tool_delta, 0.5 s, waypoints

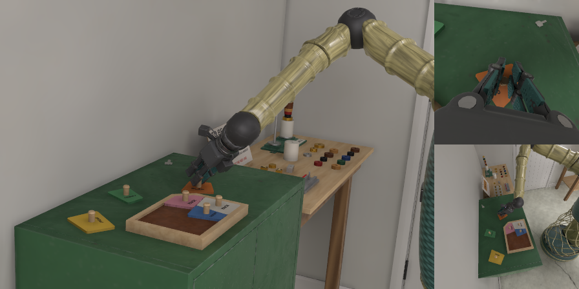R -20 573 1767, -48 71 51, 73 0 68, 16. Base. Camera 1512, 2 26 96, 100 -6 0

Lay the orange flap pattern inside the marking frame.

R516499484500500500484 B500500500
